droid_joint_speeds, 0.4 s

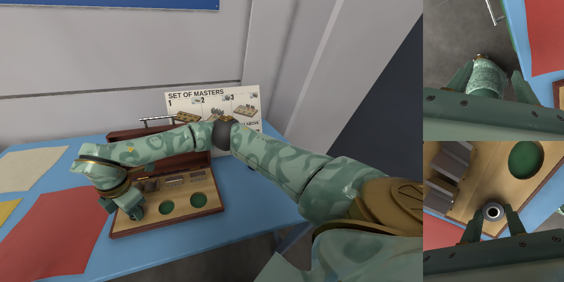R joints 94 12 -86 93 -136 112 -66, 487 4 841, 0 1 -100, -94 -35 0, 40. L joints 79 68 -56 131 -137 129 -135, 405 290 908, 1 -1 -100, 51 -86 1, 70. Torso joints 216. Base. Head -38 38. Camera 190 -53 1261, 62 -49 -62, -62 -79 0

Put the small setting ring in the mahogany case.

[-0.03, 0.00, -0.02, -0.02, -0.01, -0.03, 0.00, 0.73, 0.00, 0.00, 0.00, -0.01, 0.00, 0.00, 0.00, 0.37, 0.000, 0.000, 0.000, 0.000, 0.00, 0.00]
